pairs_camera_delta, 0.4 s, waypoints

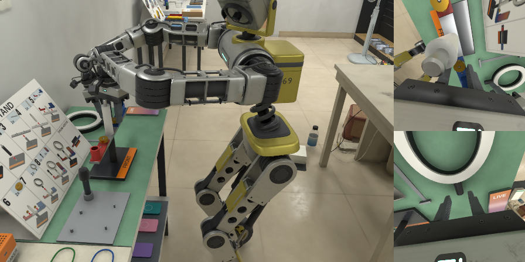R -367 -75 1297, 24 84 49, 8 -52 85, 40. L -272 -45 1074, -1 86 52, -85 -28 45, 33. Base. Camera 1472, 1 -86 -52

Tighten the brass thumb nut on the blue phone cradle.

R: position x=+0 y=+0 z=+0 rotation rx=-0.2 ry=-0.3 rz=-0.1 | L: position x=+0 y=+0 z=+0 rotation rx=+0.7 ry=-43.2 rz=-26.1 | base forward=+0 left=+0 turn_left=+0.0
